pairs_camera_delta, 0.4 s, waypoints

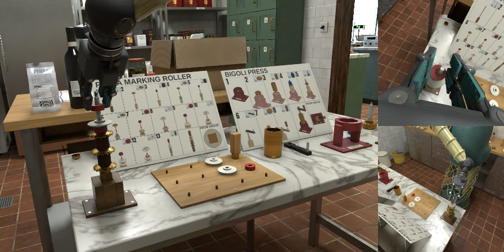R -207 -67 695, -35 54 77, 84 -18 51, 29. Camera 373, -4 -96 -27

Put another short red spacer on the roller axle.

position x=+1 y=+21 z=+6 rotation rx=+0.1 ry=+0.0 rz=+0.0 grip=+13
